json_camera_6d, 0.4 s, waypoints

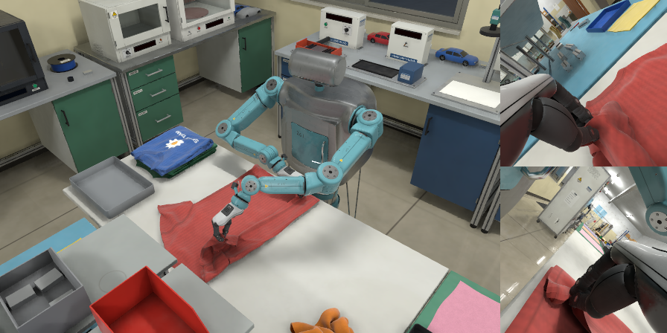R 220 119 1768, 34 89 31, 63 2 -78, 0, tips 14 36 124, 21 45 124, 6 47 125. L -106 254 1501, -10 86 50, 75 -27 60, 0, tips 16 -35 124, 21 -50 126, 5 -49 126. Base. Camera 1204, -4 -80 -60
{"right": {"position": [0.220, 0.119, 1.768], "rotation": [0.695, -0.459, 0.553, 0.632, 0.022, -0.775], "gripper": 0.000, "thumb": [0.014, 0.036, 0.124], "index": [0.021, 0.045, 0.124], "middle": [0.006, 0.047, 0.125]}, "left": {"position": [-0.106, 0.254, 1.501], "rotation": [-0.650, -0.438, 0.621, 0.754, -0.269, 0.599], "gripper": 0.000, "thumb": [0.016, -0.035, 0.124], "index": [0.021, -0.050, 0.126], "middle": [0.005, -0.049, 0.126]}, "base": [0.000, 0.000, 0.000]}

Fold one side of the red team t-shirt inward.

{"right": {"position": [0.222, 0.117, 1.767], "rotation": [0.695, -0.459, 0.553, 0.632, 0.022, -0.775], "gripper": 0.000, "thumb": [0.018, 0.063, 0.112], "index": [0.018, 0.028, 0.115], "middle": [0.005, 0.037, 0.120]}, "left": {"position": [-0.064, 0.270, 1.458], "rotation": [-0.708, -0.402, 0.581, 0.705, -0.353, 0.615], "gripper": 0.000, "thumb": [0.019, -0.067, 0.110], "index": [0.018, -0.029, 0.115], "middle": [0.005, -0.036, 0.119]}, "base": [0.000, 0.000, 0.000]}
